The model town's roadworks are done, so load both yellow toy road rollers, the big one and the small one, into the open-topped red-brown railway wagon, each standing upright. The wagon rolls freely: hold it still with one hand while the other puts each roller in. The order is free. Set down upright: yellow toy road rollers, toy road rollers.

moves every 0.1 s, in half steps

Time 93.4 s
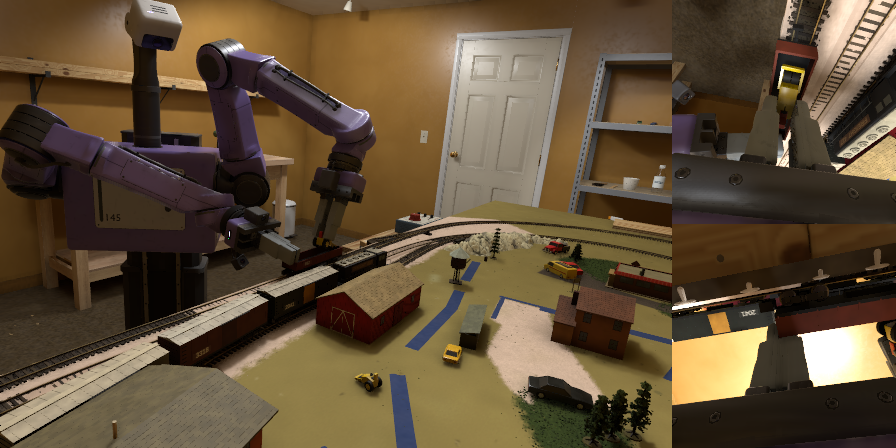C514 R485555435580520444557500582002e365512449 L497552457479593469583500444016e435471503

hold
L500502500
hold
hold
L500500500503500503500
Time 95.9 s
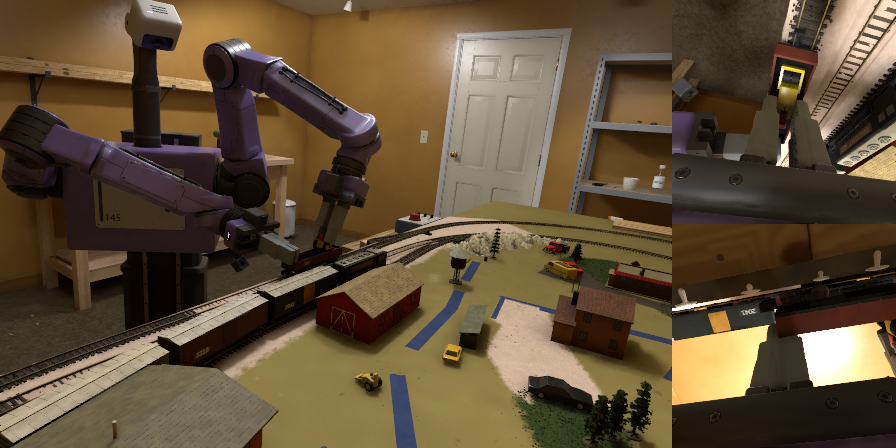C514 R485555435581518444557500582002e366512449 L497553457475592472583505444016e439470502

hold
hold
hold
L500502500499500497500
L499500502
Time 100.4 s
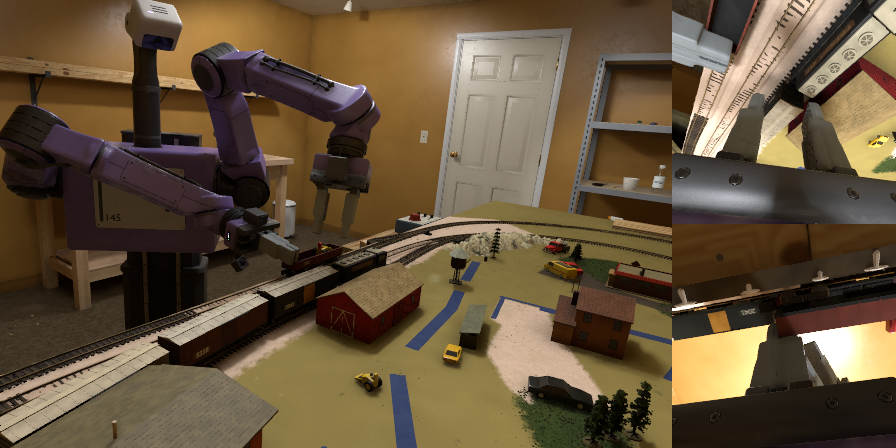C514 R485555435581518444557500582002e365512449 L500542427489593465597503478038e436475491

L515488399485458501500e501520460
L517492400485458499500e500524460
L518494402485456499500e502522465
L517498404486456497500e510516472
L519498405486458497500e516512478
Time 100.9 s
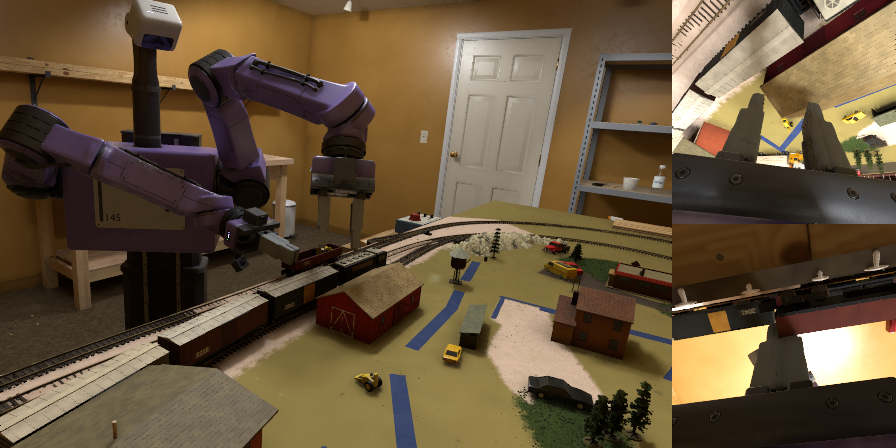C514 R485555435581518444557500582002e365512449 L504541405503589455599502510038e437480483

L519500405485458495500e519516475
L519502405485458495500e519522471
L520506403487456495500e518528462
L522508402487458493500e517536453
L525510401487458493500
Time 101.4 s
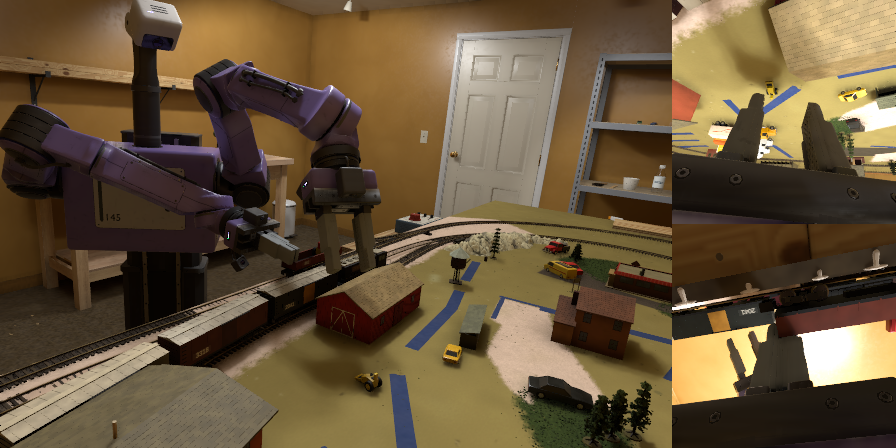C514 R485555435581518444557500582002e365512449 L509542383522584451591501542038e442485475

L525516399486458491500
L526524397488458492500
L524532398489462490500
L522542414492470493500
L520546437494478494500
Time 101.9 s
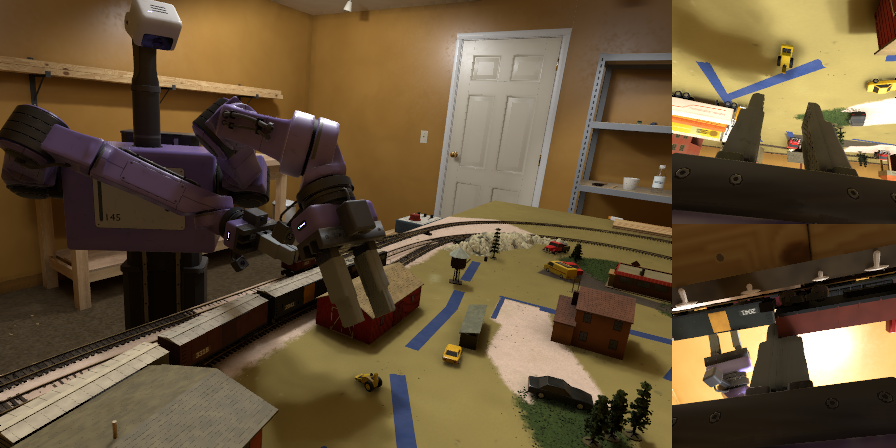C514 R485555435581518444557500582002e366512449 L514548362540579454575500566038e447503460

L514534467495488496500
L507516486
hold
hold
hold
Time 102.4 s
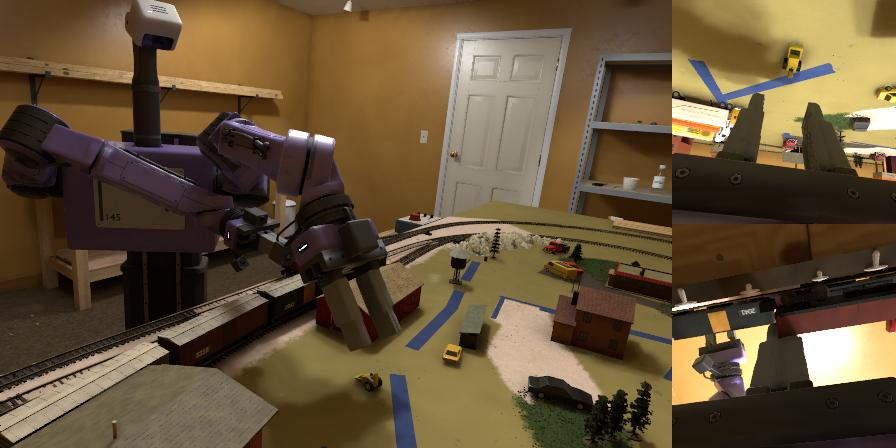C514 R485555435581518444557500582002e366512449 L515552359543578454573500569038e450509457

hold
hold
hold
L506520496500498500497
L510540491500496500500
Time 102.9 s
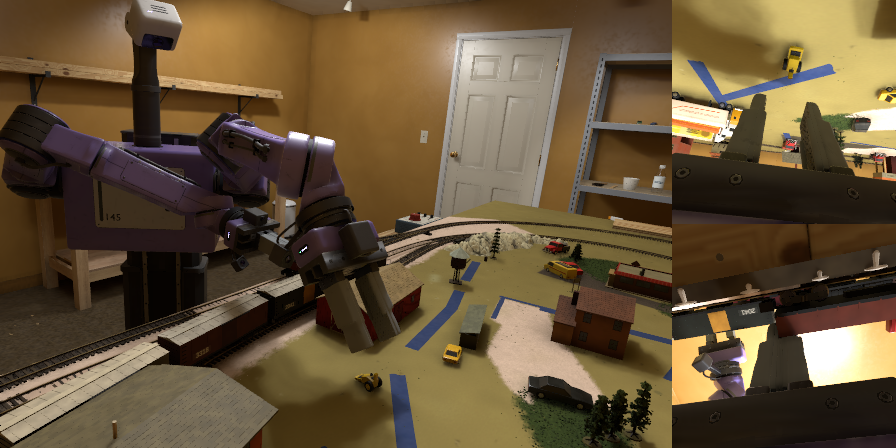C514 R485555435581518444557500582002e366512449 L516553358543578454572500569035e450510457

L512550489500496500497
L512542489
L506524494500500500497
hold
L497500501500500500497
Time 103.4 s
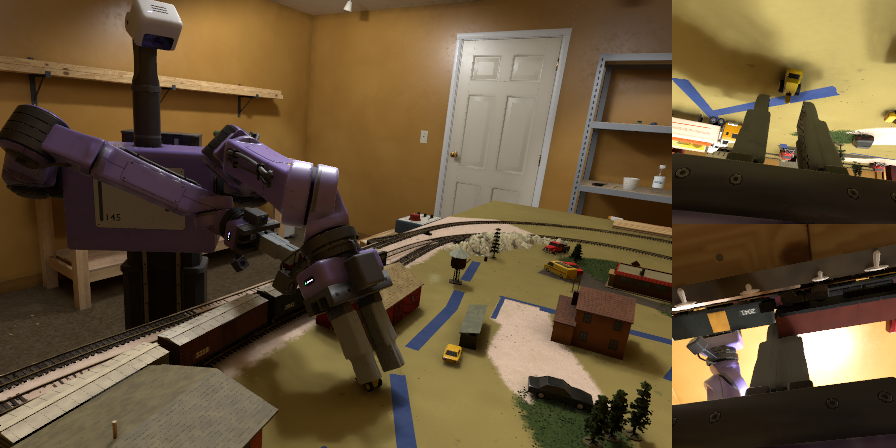C514 R485555435581518444557500582002e366512449 L518560357544578455572500570025e453515455

hold
L500498500500500500497
L500500500
L500500500500500500497
hold
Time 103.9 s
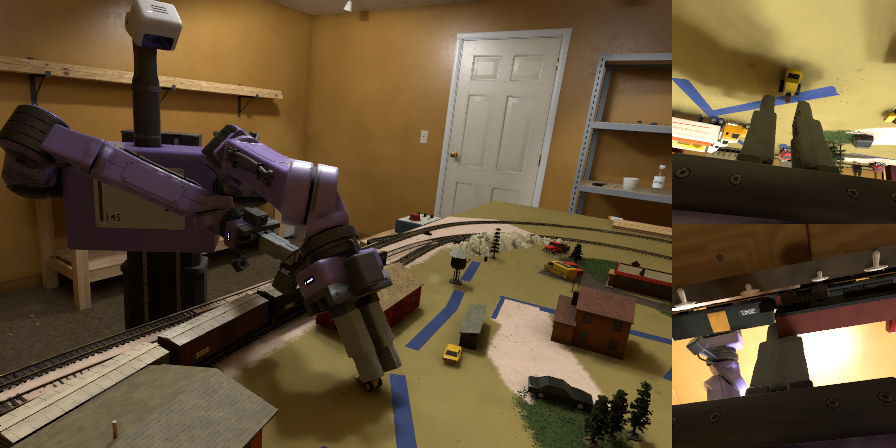C514 R485555435581518444557500582002e366512449 L518560357544578455572500570020e453515455

L500500500500500500497
hold
L500500500500500500497
hold
L498498499500500500497
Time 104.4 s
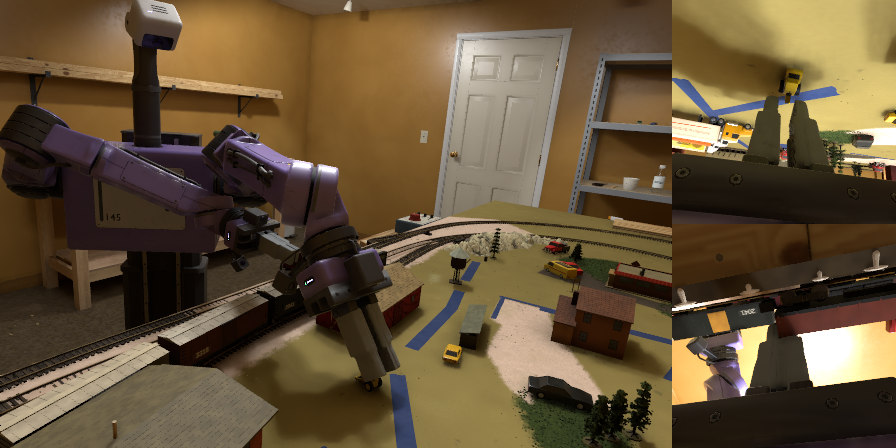C514 R485555435581518444557500582002e366512449 L518560356544578455571500570010e453515455

hold
L499500502500500500497
hold
L500500500500500500497
hold
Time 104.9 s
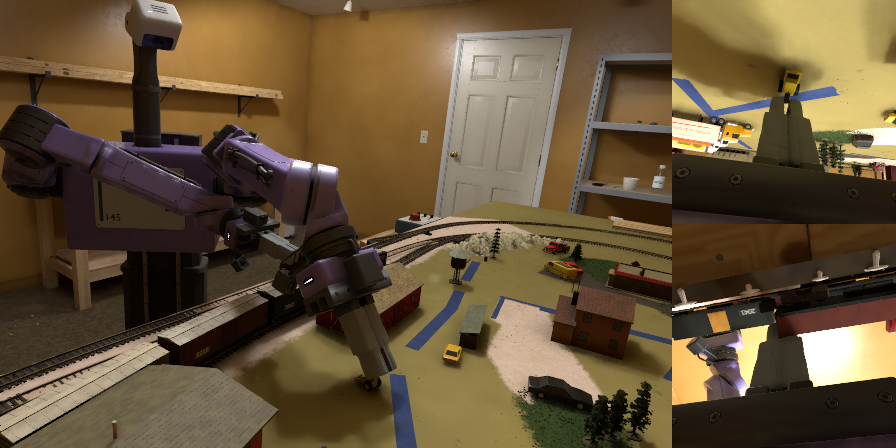C514 R485555435581518444557500582002e366512449 L517560356544578455572500570004e453515455

hold
hold
hold
L499498502500500500506
hold
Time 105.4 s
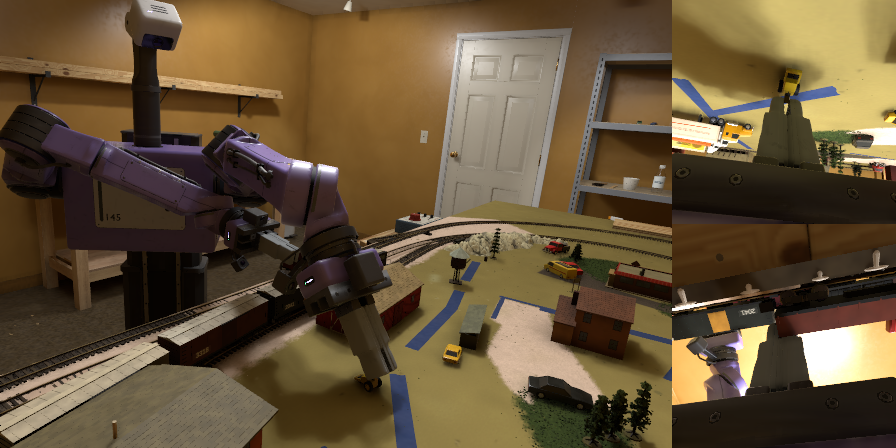C514 R485555435581518444557500582002e366512449 L518560357544578455571500570004e453515455

L497488503
L495468507500502500500
L491442518500508500500
L484422539500520500500e465430532
L477414560500530500500
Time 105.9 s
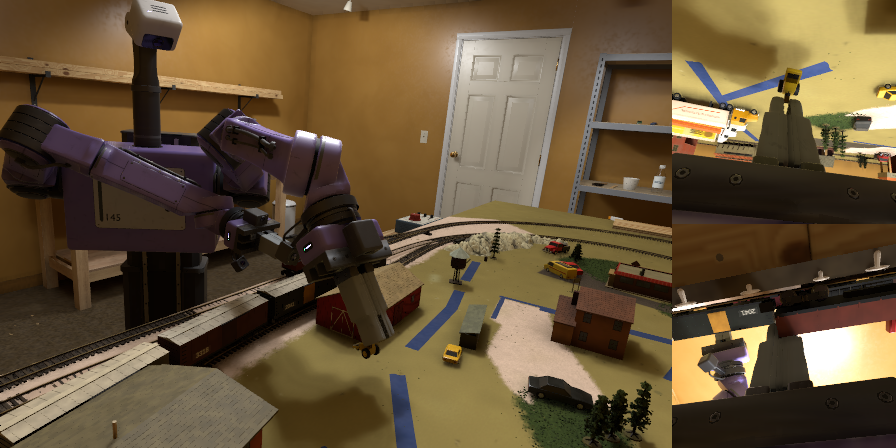C514 R485555435581518444557500582002e366512449 L516550361540578452577500564004e450508457

L472418579500538500500
L470430591500542500500
L468446597502544501500
L467460599502544501500
L467470599502546501500
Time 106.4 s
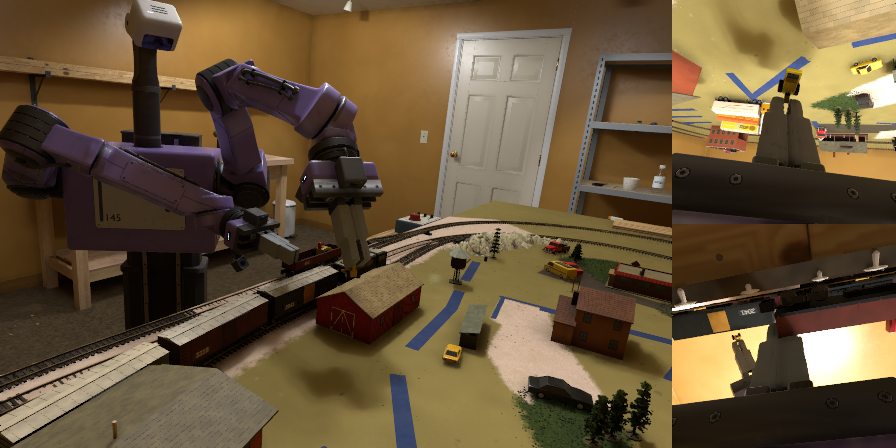C514 R485555435581518444557500582002e365512449 L510537379525577442592500540004e443485476

L467478599502546501500e511432595
L467484599502546501500
L467488599502544501500
L467494599502544501500
L467498599502546501500e511472576
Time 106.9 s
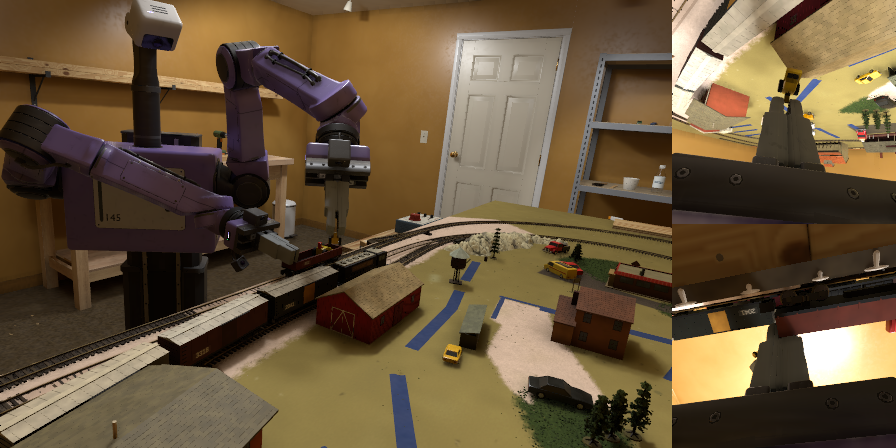C514 R485555435581518444557500582002e365512449 L502533403502577436600499503004e446471498

L468504601504546501500e478486543
L468506603502546501500e451498512
L466512602502546501500e445504500
L464518606502546501500e455506497
L467528609502546501500e467506497
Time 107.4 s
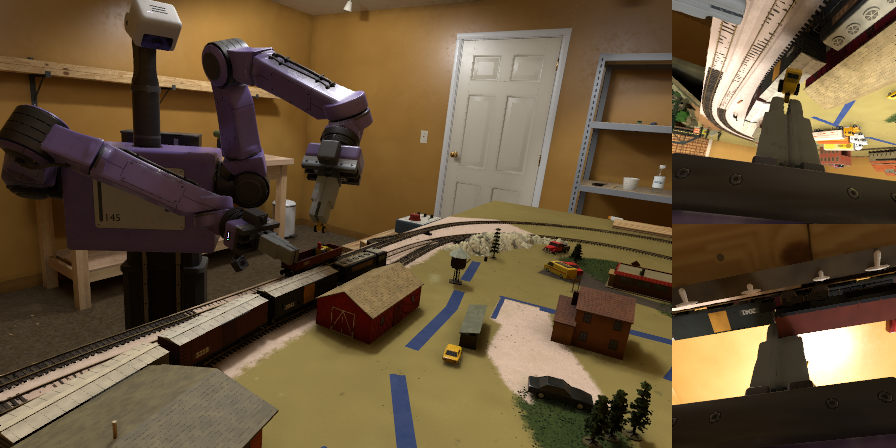C514 R485555435581518444557500582002e366512449 L494535426481578440595499468004e438470504

L470540608501542503500e480504497
L473552599501540503500e496502499
L478560579502532501500e508500496
L485562554502524501500e516500491
L491558531502516501500e519500483
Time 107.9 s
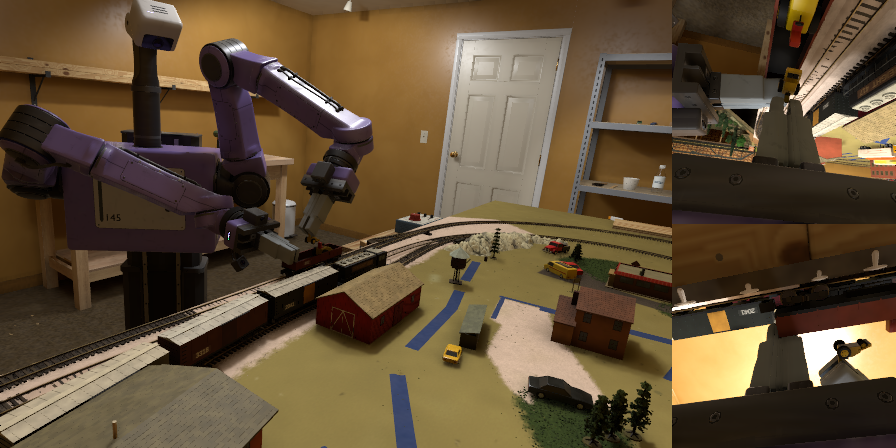C514 R485555435581518444557500582002e365512449 L489547445466577447584500446004e436470503

L495548513
L499538504
L499530502
L499522502
hold
